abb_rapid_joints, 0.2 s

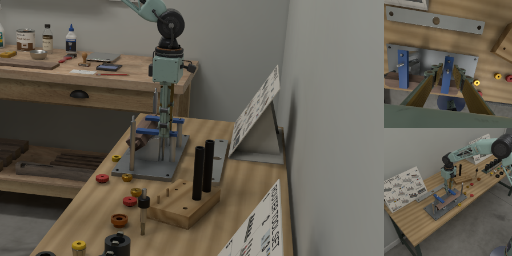R joints 12 34 91 0 55 11, 827 -166 978, 0 0 -100, -39 -92 0, 40. Torso joints 13. Camera 386 -1909 1558, 28 91 -30, 96 -27 6
MoveAbsJ [11.9,34.4,91.0,0.3,54.5,10.9], vmax, fine, tool0;
g_MoveTo 39.5;
Set_torso [13.0];

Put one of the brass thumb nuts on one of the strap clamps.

MoveAbsJ [12.0,33.7,90.3,0.3,55.8,10.6], vmax, fine, tool0;
